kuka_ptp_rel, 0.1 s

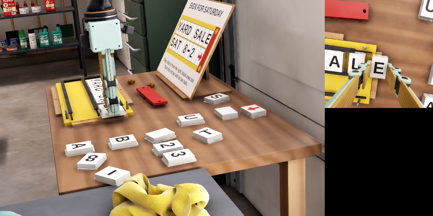R joints -1 43 111 -1 26 1, 750 7 49, 0 -1 -100, 0 -100 1, 43. Torso joints 69. Camera 587 -1341 456, 21 93 -30, 96 -25 -9

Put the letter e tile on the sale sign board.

PTP_REL {A1 -0.06, A2 0.06, A3 0.18, A4 0.00, A5 -0.28, A6 0.06}
GRIP(33.8)
